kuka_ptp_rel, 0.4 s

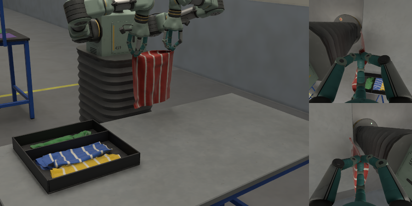R joints 113 30 -87 111 -93 120 72, 353 -104 310, -25 1 -97, -85 48 22, 3, tips 0 -9 146, 8 4 146, -9 5 146. L joints 114 29 -84 116 -98 119 82, 355 94 316, -10 0 -99, 84 53 -9, 0, tips 0 10 146, 4 -4 146, -5 -2 142. Torso joints 395. Base. Camera 1668 -1005 655, -74 58 -34, 60 80 4

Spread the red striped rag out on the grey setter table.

R: PTP_REL {A1 -2.46, A2 0.09, A3 2.06, A4 3.39, A5 4.17, A6 -0.49, A7 5.01}
R: GRIP(30.2)
L: PTP_REL {A1 -1.89, A2 -0.01, A3 2.79, A4 4.19, A5 3.47, A6 -0.21, A7 9.83}
L: GRIP(24.3)
